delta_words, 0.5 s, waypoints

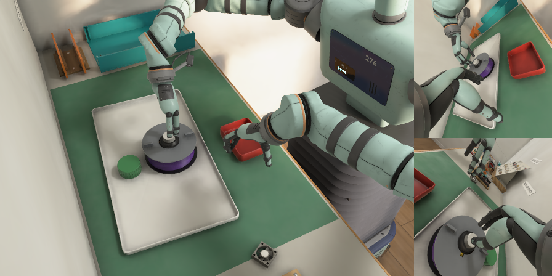R -97 656 662, -4 100 -4, 21 -3 -98, 26, tips 13 20 104, 18 59 105, 3 59 105. L 83 637 554, 0 100 0, 86 0 -51, 80, tips 13 7 104, 18 -86 105, 4 -85 105. Base. Camera 761, -1 72 69, 100 2 0

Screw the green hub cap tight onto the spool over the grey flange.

R left 48 up 2 near 23 cw 12 tipright 1 open 12t500493500i500507500m500507500 L right 0 tipaway 0 close 1t500500500i500500500m500500500 B500500500
